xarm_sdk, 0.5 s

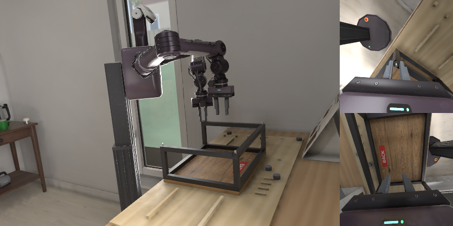R 411 -313 273, 0 0 -100, -85 52 0, 34. L 349 -64 189, 0 0 -100, 100 -2 0, 17. Base. Camera 182 -1595 564, -1 98 -21, 100 -1 -9
right.set_servo_cartesian([410.8, -313.2, 273.2, -179.9, 0.1, -121.5])
right.set_gripper_position(261)
left.set_servo_cartesian([349.2, -64.4, 188.8, -179.9, 0.0, 88.6])
left.set_gripper_position(134)
base.move(0.0, 0.0, 0.0)

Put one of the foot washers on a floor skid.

left.set_servo_cartesian([349.2, -64.2, 186.3, -179.8, -0.1, 88.6])
left.set_gripper_position(219)
